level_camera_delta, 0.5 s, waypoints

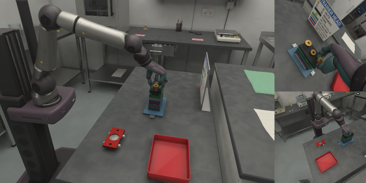R 92 428 821, -1 100 -1, 98 1 19, 19, tips 12 30 124, 24 63 125, 6 66 125, -10 43 56, -22 41 51. Base. Camera 573, 1 49 87, 100 -1 0

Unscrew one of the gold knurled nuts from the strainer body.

R501500497501449499485t504531487i498485495m500484493r500500500l500500500 B500500500
